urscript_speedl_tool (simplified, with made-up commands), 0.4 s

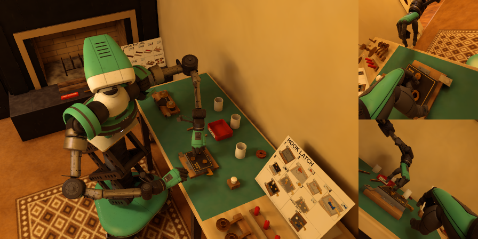R -14 1313 1008, 61 69 39, 57 -73 38, 20, tips 15 22 124, 15 71 125, 6 43 74, -10 40 66, -21 40 59. L 51 1328 1196, 0 98 18, 5 -18 98, 38, tips 15 -8 124, 16 -79 126, 7 -43 74, -10 -40 66, -21 -39 59. Base. Camera 1389, -2 68 74, 100 3 0

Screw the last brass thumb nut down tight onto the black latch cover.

right: speedl(in_tool([0.000, 0.000, 0.000, 0.00, 0.00, 0.00]), a=5)
right: rq_move(203)
right: set_thumb([0.000, 0.000, 0.000])
right: set_index([0.000, 0.000, 0.000])
right: set_middle([0.000, 0.000, 0.000])
right: set_ring([0.000, 0.000, 0.000])
right: set_little([0.000, 0.000, 0.000])
left: speedl(in_tool([0.014, -0.045, -0.007, 0.01, 0.00, 0.00]), a=5)
left: rq_move(146)
left: set_thumb([0.000, 0.000, 0.000])
left: set_index([-0.001, -0.017, 0.000])
left: set_middle([0.000, 0.000, 0.000])
left: set_ring([0.000, 0.000, 0.000])
left: set_little([0.000, 0.000, 0.000])
set_base([0.000, 0.000, 0.000])
